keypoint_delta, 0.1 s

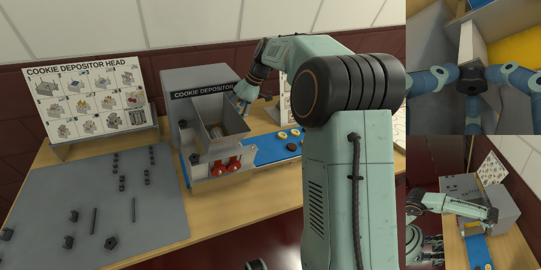R 127 437 572, -31 95 4, -62 -17 -77, 34, tips 0 -25 144, 19 11 144, -24 13 145. Base. Camera 1437, 0 70 71, 100 0 0

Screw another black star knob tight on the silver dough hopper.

R501501500512503514488497486t500492502i510505503m492505503 B500500500
